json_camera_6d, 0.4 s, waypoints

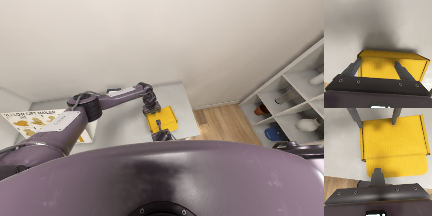R -21 175 757, -15 7 99, 93 -32 17, 0. L -72 40 834, 2 45 89, 94 -32 15, 100. Base. Camera 841, 0 -47 -89
{"right": {"position": [-0.021, 0.175, 0.757], "rotation": [-0.326, -0.945, 0.018, 0.933, -0.319, 0.167], "gripper": 0.000}, "left": {"position": [-0.072, 0.040, 0.834], "rotation": [-0.353, -0.831, 0.430, 0.935, -0.321, 0.148], "gripper": 0.100}, "base": [0.000, 0.000, 0.000]}

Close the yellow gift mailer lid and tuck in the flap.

{"right": {"position": [-0.021, 0.193, 0.796], "rotation": [-0.327, -0.945, 0.019, 0.933, -0.319, 0.168], "gripper": 0.000}, "left": {"position": [-0.072, 0.046, 0.842], "rotation": [-0.357, -0.830, 0.429, 0.934, -0.334, 0.130], "gripper": 0.100}, "base": [0.000, 0.000, 0.000]}
